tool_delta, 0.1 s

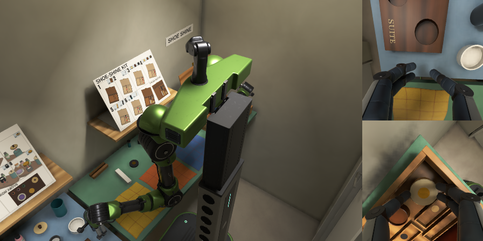R 459 1347 1693, 11 99 0, 19 -2 -98, 50, tips 0 -32 145, 12 34 146, -12 35 146. L -391 1298 690, -3 100 -4, -77 1 64, 27, tips 0 23 145, 12 -21 146, -12 -22 147. Base. Camera 2240, 0 66 75, 100 0 0

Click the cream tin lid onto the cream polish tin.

R500500502500500500485t500520495i500481495m500485497 L500500500500500500499t500500500i500500500m500501500 B500500500
